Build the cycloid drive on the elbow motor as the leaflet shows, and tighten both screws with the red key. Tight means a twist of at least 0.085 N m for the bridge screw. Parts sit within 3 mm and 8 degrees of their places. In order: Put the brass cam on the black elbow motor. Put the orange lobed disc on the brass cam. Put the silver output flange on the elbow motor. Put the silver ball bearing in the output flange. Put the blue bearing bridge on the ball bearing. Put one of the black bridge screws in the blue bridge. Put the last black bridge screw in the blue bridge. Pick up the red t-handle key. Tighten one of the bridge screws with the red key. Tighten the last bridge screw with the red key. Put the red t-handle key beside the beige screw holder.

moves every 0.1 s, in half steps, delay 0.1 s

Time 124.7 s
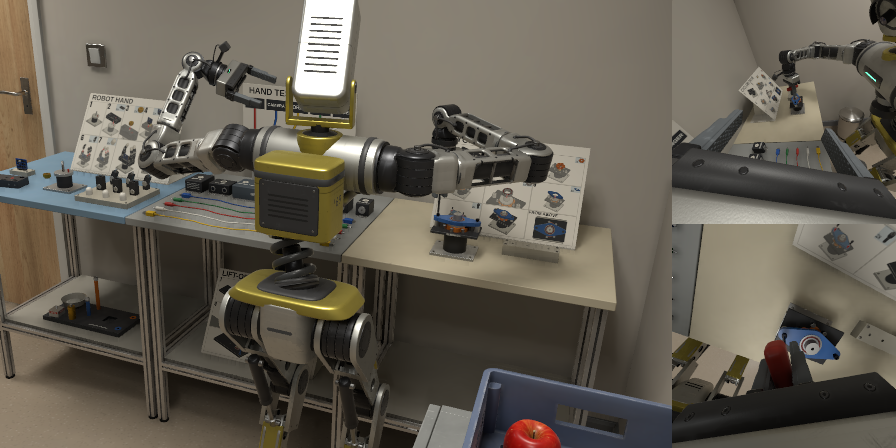C521 R576638682500600500593500538017e617597624 L457576713595528484472543414110e386619682

R500500500500390500500
R499500498498390501500
R499500498498390501500
R500500500500390500500
R502500499500390500500e502496495
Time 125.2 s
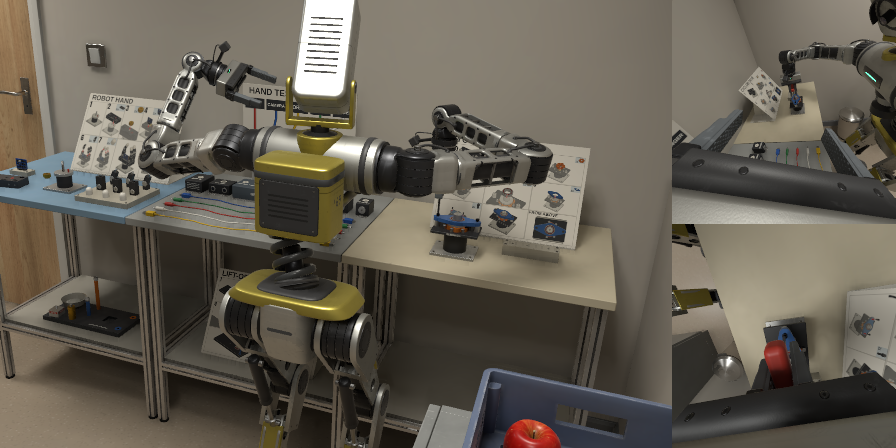C521 R576638682500600499517501599017e617598624 L457576713595528484472543414110e386619682

R500500500500390500500
R500498500500390500500
R500500500500390500500
R500500500500390500500
R500500500500390500500
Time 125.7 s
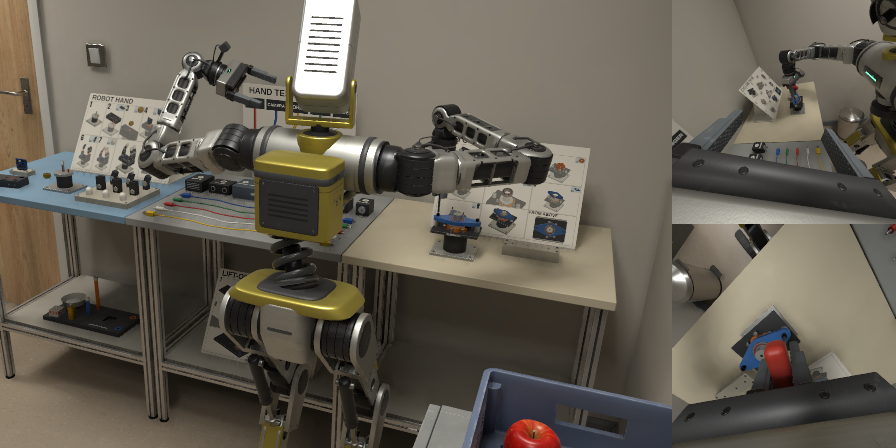C521 R576638682500600500425500566017e617598624 L457576713595528484472543414110e386619682

R500500500500398500500
R502504499500436500500
R502508499500476500500
R500510500
R500508500500508500500
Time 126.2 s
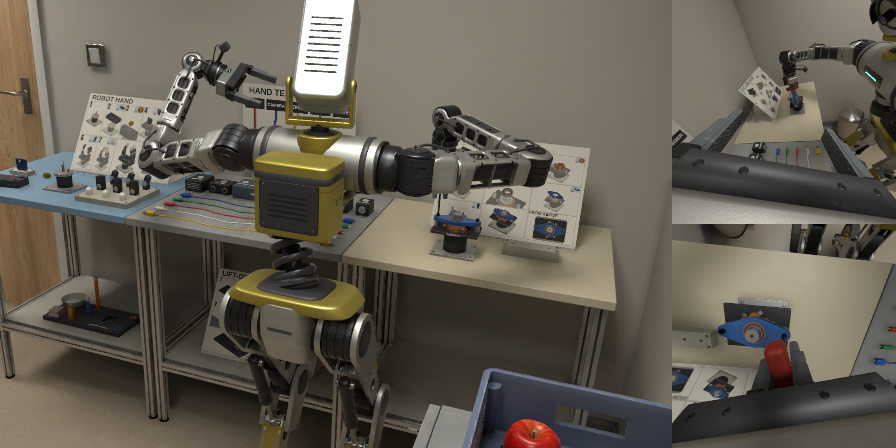C521 R576639682500600500400500503017e617599624 L457576713595528484472543414110e386619682

R500506500500546500500
R500504500500586500500e499494503
R500504500500608500500
R500504500500612500500
R500504500500612500500
